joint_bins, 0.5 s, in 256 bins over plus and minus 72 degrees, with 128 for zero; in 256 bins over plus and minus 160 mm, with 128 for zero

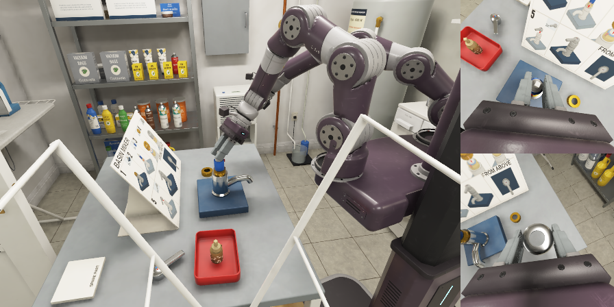R joints -36 49 11 62 42 25 121, 554 250 227, 31 58 -75, 88 -47 0, 54. L joints 18 2 52 98 111 -44 137, 344 432 193, -7 65 -75, 99 11 0, 23. Torso joints 735. Base. Camera -393 651 643, 81 -29 -50, -35 -94 -3

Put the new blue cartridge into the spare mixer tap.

128 128 128 128 128 128 128 121 128 133 133 124 123 130 135 0 128 128 128 128
